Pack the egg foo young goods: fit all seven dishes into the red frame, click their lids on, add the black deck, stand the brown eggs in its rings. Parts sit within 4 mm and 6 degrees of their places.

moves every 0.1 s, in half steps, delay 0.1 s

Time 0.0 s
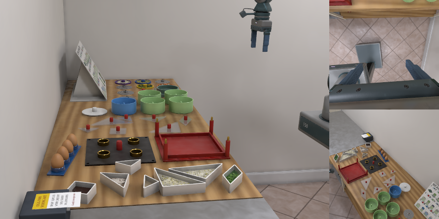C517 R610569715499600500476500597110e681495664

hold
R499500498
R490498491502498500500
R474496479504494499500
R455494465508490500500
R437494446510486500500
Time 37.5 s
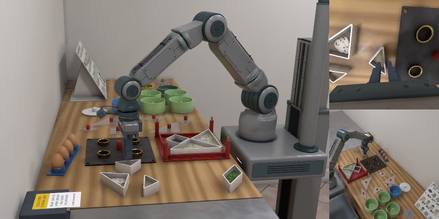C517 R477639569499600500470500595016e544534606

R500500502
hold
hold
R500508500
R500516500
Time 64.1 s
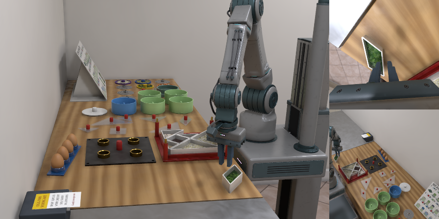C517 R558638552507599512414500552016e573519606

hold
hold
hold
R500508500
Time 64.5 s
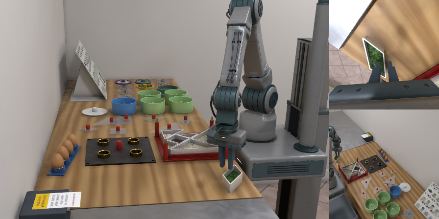C517 R558638552507599511414500552016e573519606

R500516500
R500524500
R500528500
R500524500
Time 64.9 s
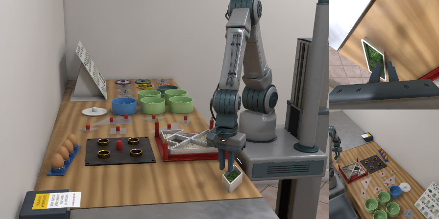C517 R558642552507599511414500552016e571521603

R500516500
hold
R500502500500502500484
hold
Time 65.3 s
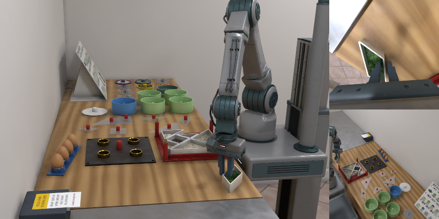C517 R558645552507599511414500552014e571522602

hold
hold
R500498500
R500490500
R500476502
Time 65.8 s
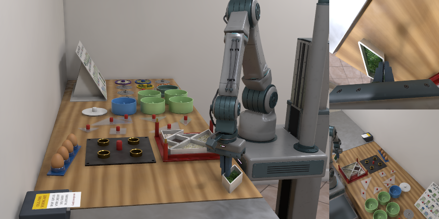C517 R558645552507599511415500552003e571522602

R498450508
R495426519500504500500
R489412549500514500500
R481416580500520500500
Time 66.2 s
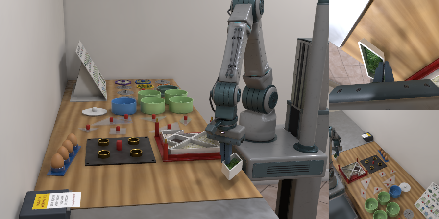C517 R556630557507599511417500556003e578515613

R474436603500526500500
R471460614500530498500
R471482621502532499500
R471496623502532500500
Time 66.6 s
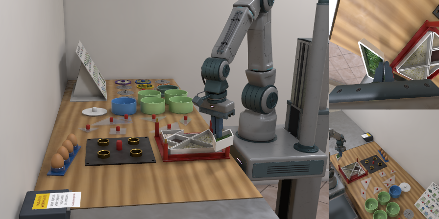C517 R550620581510599509431500573003e590510630

R469500622500532500500
R469500622500532500500
R469500622502532499500
R471500623502532499500
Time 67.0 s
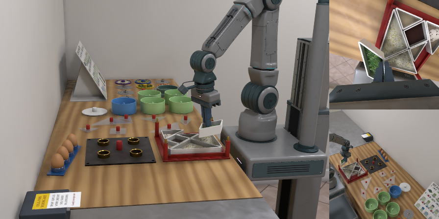C517 R544620608512599506451501587003e597509639

R469502622502532500500
R469506622502530500500
R469518616502530500500
R473534607502528500500
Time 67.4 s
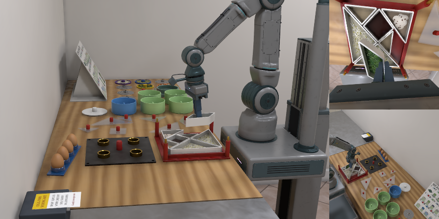C517 R537622634513599503472501596003e597509641

R479548579502520500500
R487554548502512500500
R493544523
R498526508
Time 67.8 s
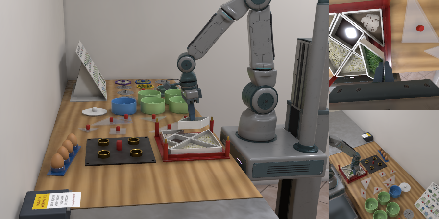C517 R534633646513599502483500598003e586510640

hold
R500502500
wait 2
R500500500
R500502500
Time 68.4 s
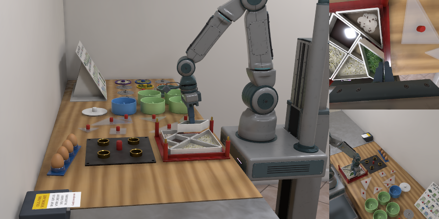C517 R534634646513599503482500598003e585510640

R498504500500502500500
R498506500
R500508500
R500510500
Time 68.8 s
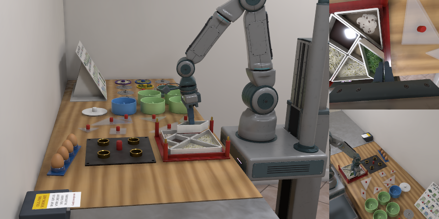C517 R534635646513599503483500599003e583510640

R500510500
R500510500
R499510498
R499508498
